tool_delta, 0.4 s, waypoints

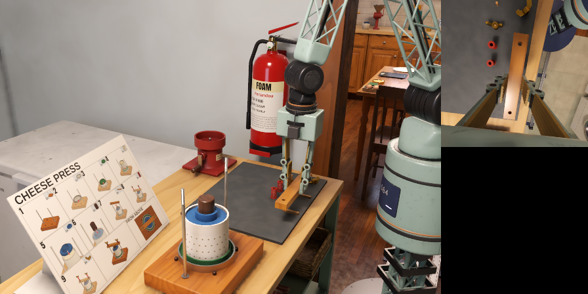R 236 614 1214, 0 100 0, 88 0 -48, 35. Base. Camera 1582, 0 38 93, 100 -1 0

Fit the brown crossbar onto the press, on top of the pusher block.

R382487389500500501490 B500500500
